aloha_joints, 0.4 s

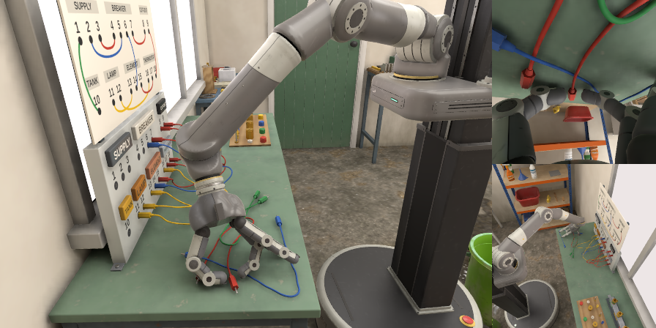R joints -35 73 -17 63 -99 -68 -4, 629 434 8, -19 50 -84, -97 -24 7, 22, tips 0 -24 158, 30 125 157, 0 21 160, -30 122 159. Torso joints 819. Camera 623 925 479, -5 -91 -41, -100 8 -4
[-0.605, 1.274, -0.305, 1.100, -1.735, -1.195, -0.078, 0.14, 0.000, -0.024, 0.158, 0.030, 0.125, 0.157, 0.000, 0.021, 0.160, -0.030, 0.122, 0.159, 0.819]

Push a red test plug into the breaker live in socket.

[-0.605, 1.276, -0.304, 1.100, -1.735, -1.194, -0.079, 0.05, 0.000, -0.018, 0.158, 0.030, 0.124, 0.156, 0.000, 0.013, 0.160, -0.030, 0.125, 0.157, 0.819]
